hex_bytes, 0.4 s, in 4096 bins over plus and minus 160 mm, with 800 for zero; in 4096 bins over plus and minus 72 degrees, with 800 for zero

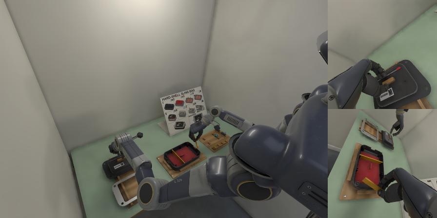R 228 724 790, 6 100 7, -99 7 -12, 0, tips 15 40 124, 23 54 125, 6 53 125, -10 42 56, -22 42 51. L -228 728 650, 0 100 0, 60 0 -80, 20, tips 15 -30 124, 24 -64 125, 6 -65 126, -10 -40 66, -21 -39 60. Base. Camera 1623, 1 53 85, 100 -3 0

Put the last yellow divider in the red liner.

A0AAFD82D8077D3550FFF8008008008008008008008008008008008008008008007FA7FD804800800800CB6800800800800800800800800800800800800800800800800800800
